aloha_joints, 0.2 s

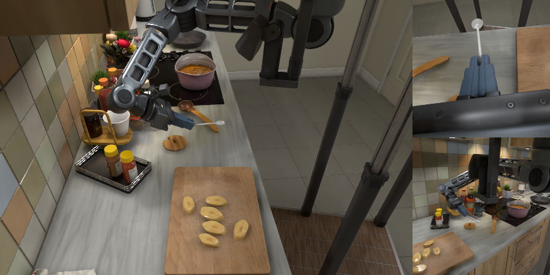R joints 8 94 -117 87 141 -103 47, 649 207 1045, -79 -34 -51, -39 92 -1, 4. Torso joints 430. Camera 460 970 1604, 14 -78 -62, -98 -17 0
[0.137, 1.640, -2.048, 1.511, 2.460, -1.798, 0.827, 0.04, 0.430]

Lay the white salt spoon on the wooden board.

[0.263, 1.541, -1.974, 1.589, 2.531, -1.533, 1.111, 0.00, 0.431]
